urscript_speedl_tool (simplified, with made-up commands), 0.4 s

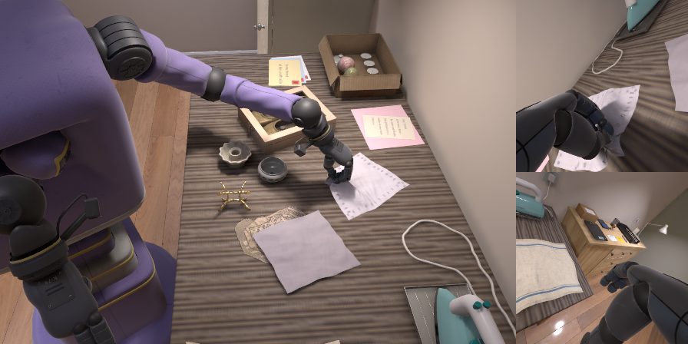R -222 557 230, 0 100 0, 55 0 -84, 83, tips 17 -11 104, 26 92 107, 7 92 107. L 202 802 731, -1 100 1, -95 -1 31, 0, tips 17 -39 103, 26 -45 105, 7 -45 105. Camera 841, 0 73 68, 100 0 0

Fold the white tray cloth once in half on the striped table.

right: speedl(in_tool([0.000, 0.000, 0.000, 0.00, 0.00, 0.00]), a=5)
right: rq_move(0)
right: set_thumb([0.000, 0.000, 0.000])
right: set_index([0.000, 0.000, 0.000])
right: set_middle([0.000, 0.000, 0.000])
left: speedl(in_tool([-0.040, -0.019, -0.087, 0.01, 0.00, -0.36]), a=5)
left: rq_move(255)
left: set_thumb([0.000, 0.000, 0.000])
left: set_index([0.000, 0.000, 0.000])
left: set_middle([0.000, 0.000, 0.000])
